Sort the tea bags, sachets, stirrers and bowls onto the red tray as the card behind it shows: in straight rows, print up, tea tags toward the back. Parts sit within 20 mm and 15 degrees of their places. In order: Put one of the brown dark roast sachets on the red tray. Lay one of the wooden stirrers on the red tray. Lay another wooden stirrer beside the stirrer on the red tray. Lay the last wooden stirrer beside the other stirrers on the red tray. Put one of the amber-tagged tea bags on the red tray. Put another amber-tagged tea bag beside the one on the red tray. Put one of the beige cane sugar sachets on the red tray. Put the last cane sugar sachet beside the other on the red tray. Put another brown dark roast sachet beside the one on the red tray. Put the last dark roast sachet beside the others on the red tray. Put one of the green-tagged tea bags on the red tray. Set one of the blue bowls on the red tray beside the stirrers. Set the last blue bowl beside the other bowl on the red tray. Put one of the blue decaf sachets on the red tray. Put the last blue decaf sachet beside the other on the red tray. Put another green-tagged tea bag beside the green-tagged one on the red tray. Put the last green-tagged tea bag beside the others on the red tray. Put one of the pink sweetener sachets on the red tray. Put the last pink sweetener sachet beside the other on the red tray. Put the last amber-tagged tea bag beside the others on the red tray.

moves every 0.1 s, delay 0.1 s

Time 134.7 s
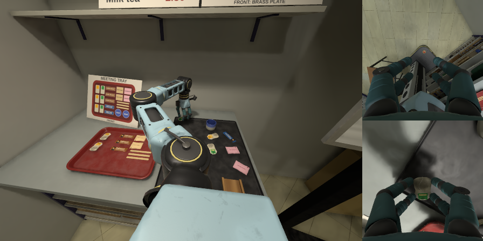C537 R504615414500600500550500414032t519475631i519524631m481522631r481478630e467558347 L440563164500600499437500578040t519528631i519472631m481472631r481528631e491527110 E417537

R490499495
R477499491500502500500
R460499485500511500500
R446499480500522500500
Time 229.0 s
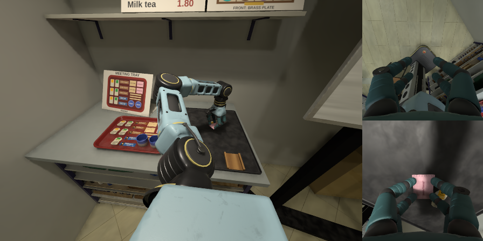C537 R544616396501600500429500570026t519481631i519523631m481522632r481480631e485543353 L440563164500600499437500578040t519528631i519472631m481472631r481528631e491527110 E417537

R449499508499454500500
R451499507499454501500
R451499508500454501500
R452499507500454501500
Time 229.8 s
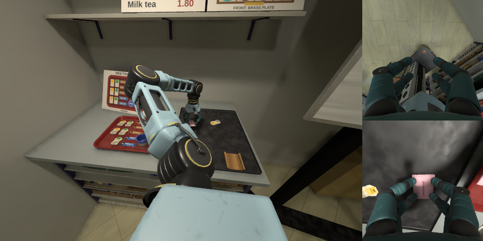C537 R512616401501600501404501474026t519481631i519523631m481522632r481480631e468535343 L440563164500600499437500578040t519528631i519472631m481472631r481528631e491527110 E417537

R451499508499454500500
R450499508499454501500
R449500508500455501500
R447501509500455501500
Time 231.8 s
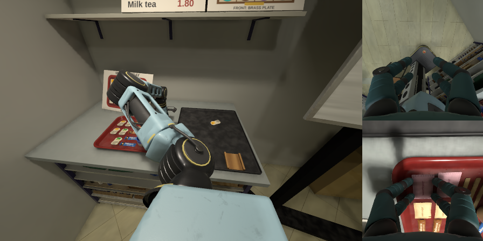C537 R471626408500600500489500401035t519474631i519526631m481526631r481474631e460539339 L440563164500600500437500578040t519528631i519472631m481472631r481528631e491527110 E417537

hold
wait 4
R502499499
hold
hold
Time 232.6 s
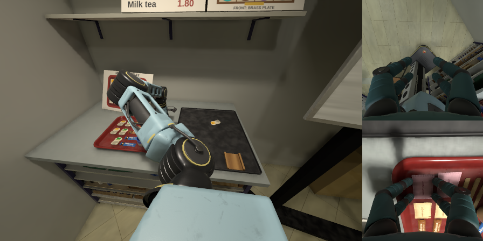C537 R471626408500600500489500401036t519474631i519526631m481527631r481474631e461539339 L440563164500600500437500578040t519528631i519472631m481472631r481528631e491527110 E417537

hold
R503488500t500495500i500505500m500504500r500495500
R509477500500499500500
R528471501500497500500m500504500
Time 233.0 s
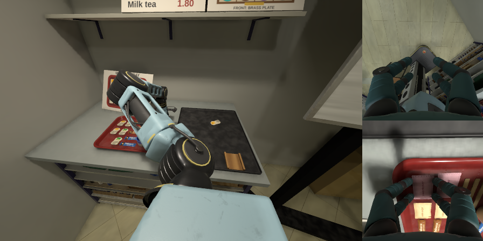C537 R471624408500600500489500401039t519472631i519528631m481528631r481472631e461537338 L440563164500600500437500578040t519528631i519472631m481472631r481528631e491527110 E417537

R549473503500495500500
R566482505500492500500
R574491505500491500500
R578497505500490499500
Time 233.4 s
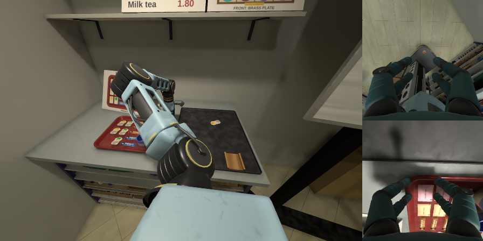C537 R491616410499600500497500400045t519469631i519531631m481531631r481469631e469533342 L440563164500600500437500578040t519528631i519472631m481472631r481528631e491527110 E417537

R578499505500489499500
R578499505500489499500
R578499505500489499500
R578500504500489500500
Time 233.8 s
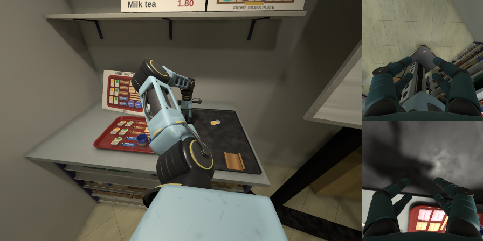C537 R514615412500600500509500400045t519469631i519531631m481531631r481469631e483534350 L440563164500600500437500578040t519528631i519472631m481472631r481528631e491527110 E417537

R577500505500489500500
R576501505501490499500
R572502505501491499500
R562505504501493499500
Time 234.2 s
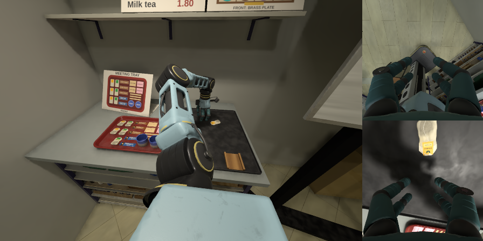C537 R544616414500600500523500403045t519469631i519531631m481531631r481469631e499542355 L440563164500600500437500578040t519528631i519472631m481472631r481528631e491527110 E417537

R550509503501495499500
R533512501
R517513500
R507509500
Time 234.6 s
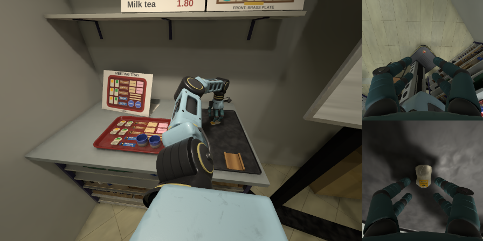C537 R557619415500600500527500404045t519469631i519531631m481531631r481469631e509551357 L440563164500600500437500578040t519528631i519472631m481472631r481528631e491527110 E417537

R502504500501500500500
hold
hold
hold
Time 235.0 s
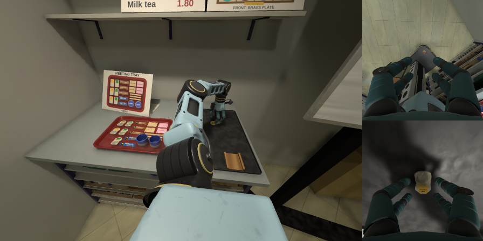C537 R558621415500600500527500404045t519469631i519531631m481531631r481469631e510552357 L440563164500600500437500578040t519528631i519472631m481472631r481528631e491527110 E417537

R503500500
R506502501500501500500
R506509501
R503515500
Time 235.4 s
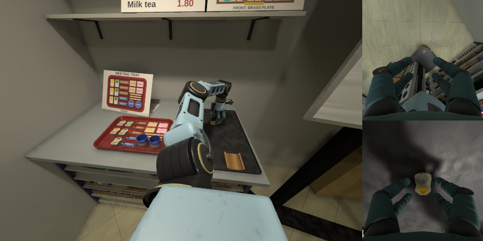C537 R559622416500600500526500404045t519469631i519531631m481531631r481469631e512554357 L440563164500600500437500578040t519528631i519472631m481472631r481528631e491527110 E417537

R501515499
R500510499
hold
hold
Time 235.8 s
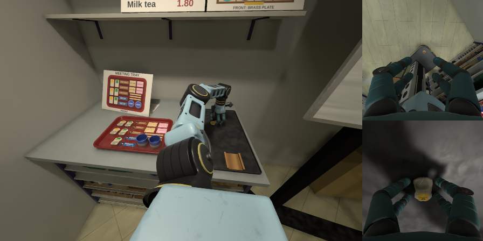C537 R559626416500600500526500404045t519469631i519531631m481531631r481469631e513556357 L440563164500600500437500578040t519528631i519472631m481472631r481528631e491527110 E417537

R500500499
Rt500505500i500495500m500495500r500505500
hold
Rt500505500i500495500
Rt500505500i500495500m500495500r500505500
